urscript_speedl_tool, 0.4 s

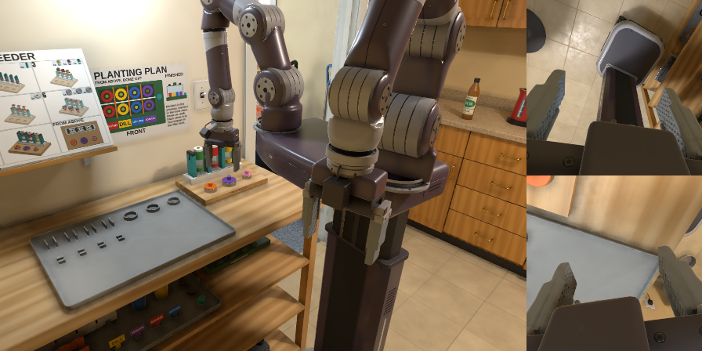R -118 474 1084, 0 100 -1, 95 0 -30, 84. L 126 323 464, 0 100 0, -79 0 61, 94. Base. Camera 1538, 1 42 91, 100 -3 0

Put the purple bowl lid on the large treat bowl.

halt
